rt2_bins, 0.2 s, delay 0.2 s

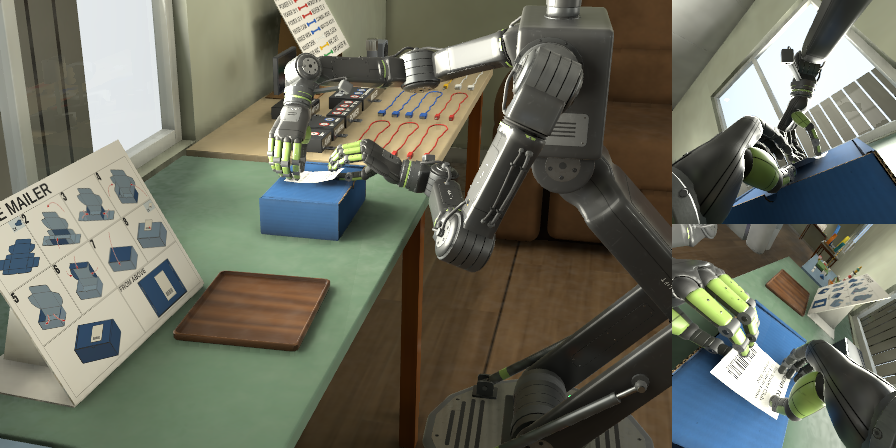R 551 -16 95, 1 0 -100, 3 100 0, 34, tips 15 21 125, 21 70 126, 4 70 125, -12 70 121, -27 72 109. L 462 -12 106, 91 2 -41, -40 -12 -91, 16, tips 15 -30 124, 21 -62 125, 4 -61 125, -13 -61 122, -27 -64 109. Base. Camera 54 1815 727, 20 -91 -37, -98 -22 -1

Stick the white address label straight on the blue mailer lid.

0 128 128 128 128 128 128 173 128 129 128 128 128 128 128 128 128 128 128 128 128 128 128 125 128 129 128 128 128 216 128 128 128 128 128 128 128 128 128 128 128 128 128 128 128 128 128 128
